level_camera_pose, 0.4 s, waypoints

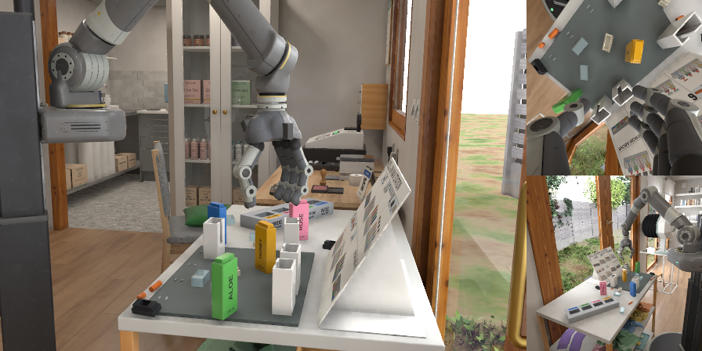R 20 224 1062, 1 100 0, 83 -1 55, 68, tips 0 -53 176, 30 38 178, 0 38 178, -30 38 178. Base. Camera 438, 0 17 99, 100 -1 0
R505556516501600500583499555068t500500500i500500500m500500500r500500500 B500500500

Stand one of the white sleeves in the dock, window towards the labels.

R508564502503600499599497510054t500512499i500495499m500495499r500495499
